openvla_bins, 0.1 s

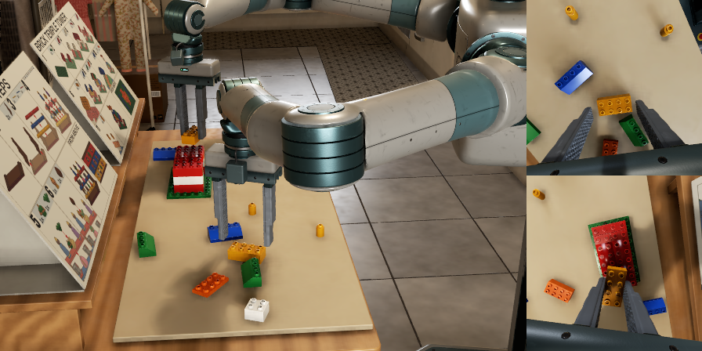R -157 -98 1675, 3 91 41, -95 -10 29, 30. L -32 108 1354, 2 91 41, 95 11 -29, 75. Base. Camera 711, -2 -91 -41

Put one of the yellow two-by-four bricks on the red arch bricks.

124 133 123 129 116 123 31 128 128 128 128 128 128 150 128 128 128
